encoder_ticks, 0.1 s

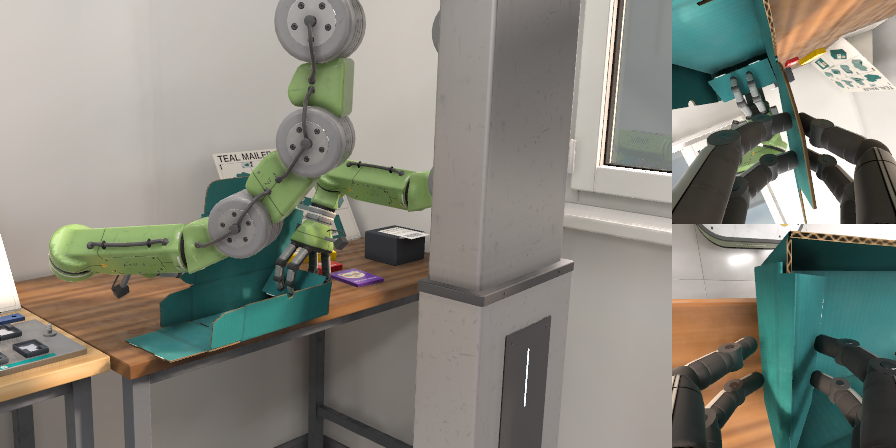R joints -4 -36 62 66 53 -105 -53, 413 -90 840, 7 34 -94, -1 94 34, 48, tips 18 -30 146, 18 33 146, -18 31 145, -18 -27 145. L joints 29 2 26 56 132 -144 -158, 469 155 950, 11 -98 -19, 92 2 39, 0, tips 19 15 143, 18 1 144, -18 7 140, -18 20 145. Torso joints 784. Base. Camera -719 1043 1324, 66 -72 -21, -74 -67 2
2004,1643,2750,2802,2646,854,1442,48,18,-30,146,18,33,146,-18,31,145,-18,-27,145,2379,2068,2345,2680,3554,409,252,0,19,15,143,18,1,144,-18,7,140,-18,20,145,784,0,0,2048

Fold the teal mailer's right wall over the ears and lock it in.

1980,1650,2745,2798,2600,860,1464,33,18,-30,146,18,29,146,-18,27,145,-18,-26,146,2379,2069,2344,2680,3554,410,247,0,18,5,138,18,25,127,-18,22,129,-18,-9,132,784,0,0,2048
